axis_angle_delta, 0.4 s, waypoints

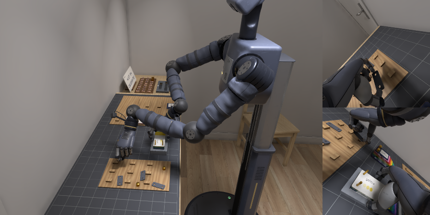R 430 20 57, 0 0 -100, 100 -4 0, 67, tips 15 6 124, 23 87 125, 6 88 126, -10 40 65, -21 39 59. L 597 174 56, 0 0 -100, -29 -96 0, 33, tips 16 -14 109, 16 -79 109, 6 -43 68, -10 -41 60, -22 -41 55. Base. Camera 390 1066 802, 3 -88 -47, -100 -3 0

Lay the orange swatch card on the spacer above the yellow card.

right position: 0.7 -6.0 2.4; rotation: 0.26 -0.96 -0.09 0.1; gripper: 6.8; thumb: 0.0 0.1 0.0; index: 0.0 0.0 0.0; middle: 0.0 0.0 0.0; ring: 0.0 0.0 0.1; little: 0.0 0.0 0.0
left position: -5.2 -3.2 3.6; rotation: 0.00 -0.01 -1.00 27.7; gripper: 1.8; thumb: 0.0 -0.3 -0.1; index: 0.0 0.4 -0.2; middle: 0.0 0.0 0.0; ring: 0.0 0.0 0.0; little: 0.0 0.0 0.0
base: 0.0 0.0 0.0
